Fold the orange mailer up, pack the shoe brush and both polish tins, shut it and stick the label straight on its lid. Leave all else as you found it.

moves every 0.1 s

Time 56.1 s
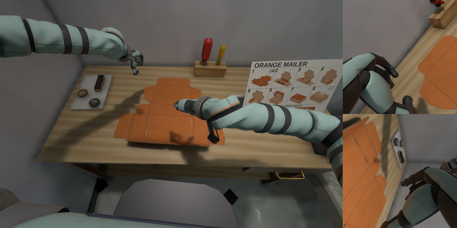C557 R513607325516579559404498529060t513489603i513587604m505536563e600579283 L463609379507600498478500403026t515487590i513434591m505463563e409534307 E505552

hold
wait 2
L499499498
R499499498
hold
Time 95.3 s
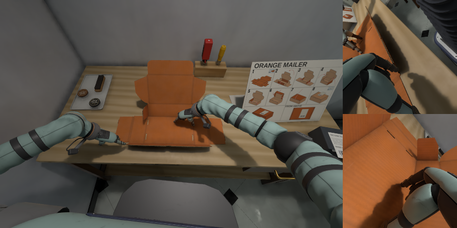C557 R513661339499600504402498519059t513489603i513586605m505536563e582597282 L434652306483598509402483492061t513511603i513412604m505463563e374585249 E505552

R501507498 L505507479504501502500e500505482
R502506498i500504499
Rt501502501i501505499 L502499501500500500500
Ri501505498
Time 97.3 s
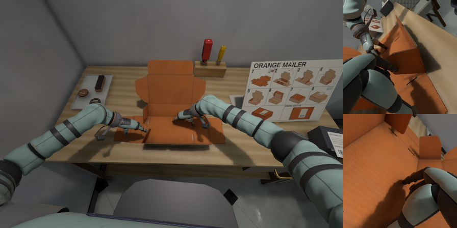C557 R513662340501600504402500520064t513487602i513592602m505536563e581597284 L459653321511599501401511489060t513511603i512412604m505463563e389599265 E505552

Rt501509502 L525510489497510500500i500497499e514509509
Rt501507501i500496502 L520511486497511500500
Ri501495502 L512506491499508500500i500497499
Ri500495502 L502500498500502500500i501498499
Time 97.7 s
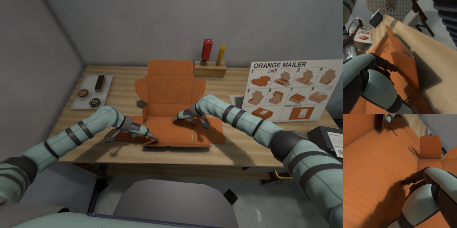C557 R513662340502600504402501520064t513488602i513592603m505536563e580597284 L467657316510599496401511502062t513511603i512410603m505463563e394602268 E505552

Ri500495502 L488490509502493502500
Rt500507501i500494502 L474482517503486504500
Ri500494502 L461484514502490503500i501498499
L456490507501496501500i500499500
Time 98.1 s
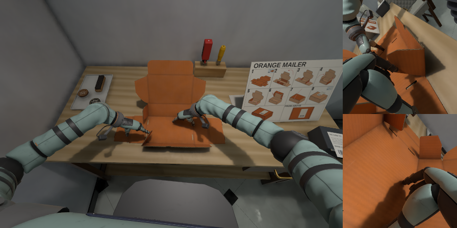C557 R513662340501600504402500520064t513487602i513591603m505536563e580597284 L457651321507600501401507490061t513511603i513412604m505463563e387597265 E505552

Rt500508502i500493503 L471495503500499500500
L490498502
Ri500492503
Rt501509502
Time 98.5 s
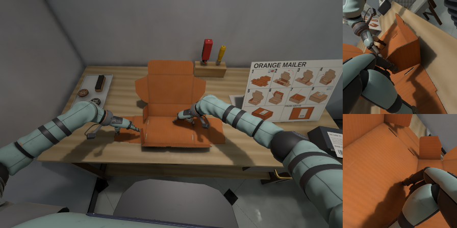C557 R513662340500600504402500520064t512486601i513590603m505536563e581597283 L449650322507600501401507489061t513511603i513411604m505463563e384594263 E505552

Ri501493502
hold
hold
Rt500509502i501492503 L502499501
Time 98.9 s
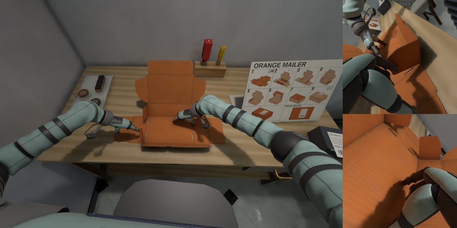C557 R513662340500600504402500520064t513486602i513591603m505536563e581597283 L449650322507600501401507489061t513511603i513411604m505463563e384594263 E505552

hold
Ri501491503
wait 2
Rt500510502i501491503
hold
Ri501490503 L500499501t500498501i500502501
L492498503t500493501i500507501
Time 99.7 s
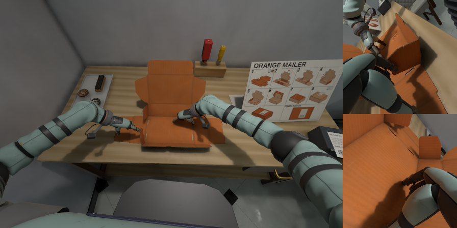C557 R513662340501600504402500520064t513486602i513590604m505536563e581597283 L449650322507600501401507489061t513510603i513411604m505463563e384594263 E505552

L483496506t500490499i500511497
Ri500490503 L480497509500499500500t500488494i500512493
L482499510500497500500i500510488
L485500511500495500500i500509488
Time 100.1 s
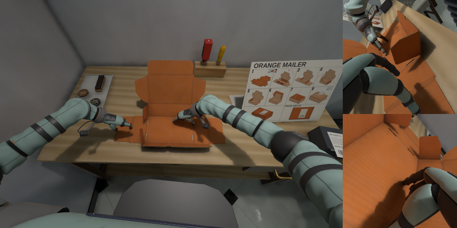C557 R513662340500600504402500520064t513486601i513590603m505536563e581597283 L441649325507600501401508487036t516493603i513427598m505463563e382592263 E505552

Rt500511503i501489503 L489501511500493500500t497502492i500504494
L491503511500491499500i500503497
L493505512500491499500t499500488i500503499
L493506512500491500500t499498493
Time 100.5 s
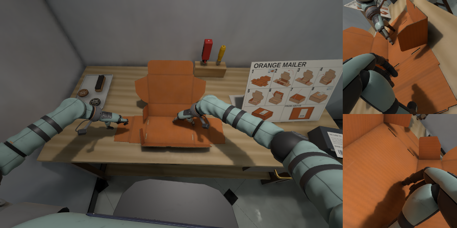C557 R513662340500600504402499520064t513486601i513589604m505536563e581597283 L437651330509600502404509475033t513493595i513433592m505463563e382592262 E505552

Rt500512503i501489503 L494506512500491500500t499496495
L494507511501491499500t500496497
L494508510501491499500t500499500i500501500
L494511508500493500500t500496500i500505499m500500498
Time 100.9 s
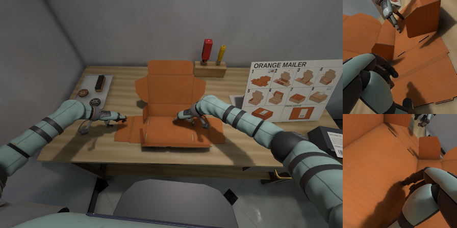C557 R513662340500600504402499520064t513486602i513589604m505536563e581597283 L433655335510599504408510462027t513489591i513435591m505463563e384595262 E505552

L494514507500496500500t500498500i500499500m500500499
Ri501488503 L496511505i500498500m501500500
Lm500500501
hold
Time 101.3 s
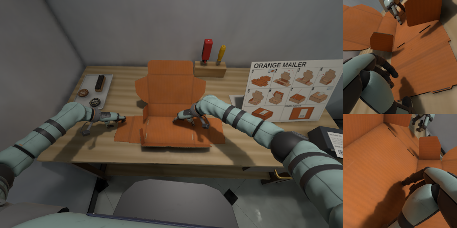C557 R513662340500600504402499520064t513486602i513590603m505536563e581597283 L431659337510599504409511459025t513487591i513434591m506463562e386597262 E505552

hold
Ri501487503
Rt500511502i501486503
Ri501485503
hold
R503511498t499510502i501484504
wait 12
Rt499511502
hold
hold
hold
Rt500511503
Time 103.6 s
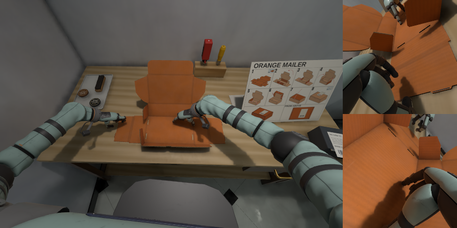C557 R513662340500600504402499520064t512486601i513589604m505536563e581597283 L431659337510599504409510459026t513487591i513434591m505463562e385597262 E505552

Rt500512503
hold
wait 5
L501501500
L501508501
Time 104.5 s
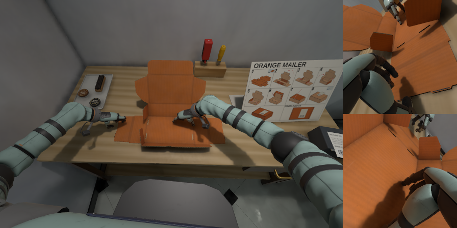C557 R513662340500600504402499520064t512486601i513589604m505536563e581597283 L431659336510599504409511459026t513487591i513434591m505463562e386597262 E505552

Ri502485503 L501515502500501500500
L503511501
L506504501
L506501501
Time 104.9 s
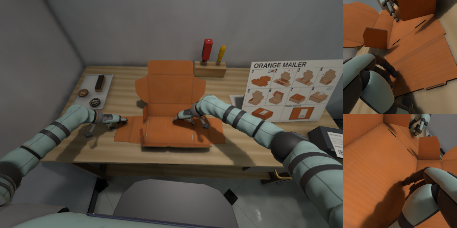C557 R513662340500600504402499520064t512486602i513589604m505536563e581597283 L432664337510599504409511460026t513487591i513434591m505463562e388599262 E505552

L506500500
L507499500
L507499500
hold
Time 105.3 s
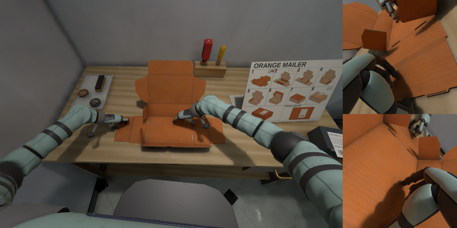C557 R513662340500600504402499520064t512486602i513589603m505536563e581597283 L434664337509599504409510460027t512488591i513434591m505463562e389600263 E505552

Lt501499499
hold
Lt502498499
Lt503498499
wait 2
L505500500t503498499
hold
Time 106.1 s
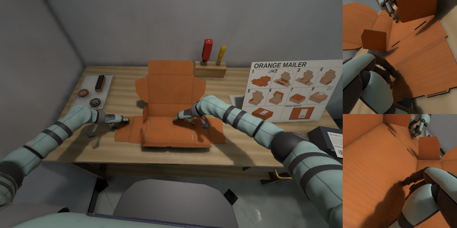C557 R513662340499600504402499520064t512486601i513589604m505536563e581597283 L435664337509599504409510460027t512488591i513434591m505463562e389600263 E505552

L506499500
Lt504497499
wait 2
Lt505496498
hold
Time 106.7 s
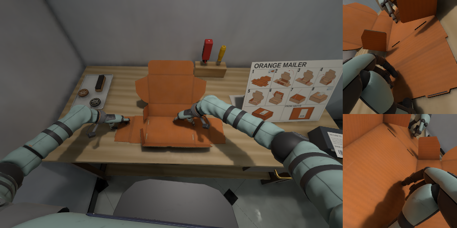C557 R513662340499600504402498520064t512486602i513588604m505536563e581597283 L435664337509599504409510460027t513488591i513434591m505463562e389600263 E505552

Lt506495497
R503512498 L504500501
Ri501486503
L504499500
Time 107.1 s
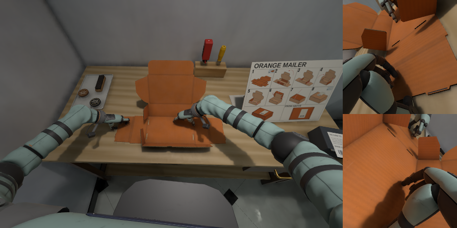C557 R514662340499600504402498520064t512486601i513588604m505536563e582597283 L435664337509599504409510460025t515487590i513434591m505463562e389600263 E505552

hold
hold
Lt503497498
hold
hold
Rt501512503 L504499501
L503499501
hold
Lt503498498
Rt502512503
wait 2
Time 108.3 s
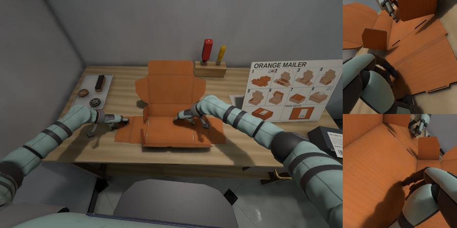C557 R513662340499600504402498519064t512486601i513588604m505536563e581597283 L434664337510599504409510460025t516486590i513434591m505463562e389600263 E505552

Lt503499498
hold
L504498500
L504495500
L504490500501499498500
L505484500502500495500
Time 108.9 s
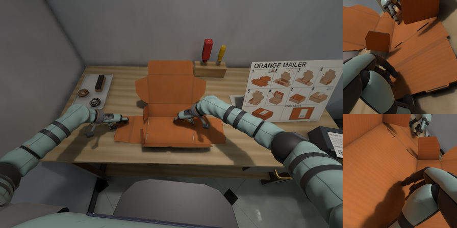C557 R513662340499600504402498519064t512486601i513588604m505536563e581597283 L434661337512599505409513460025t516486590i513434591m505463562e388599262 E505552

Rt502512503 L506480500503500493500t503500499
L506479500503499491500t502500499
Rt503512503 L506481500503499491500
L505488500
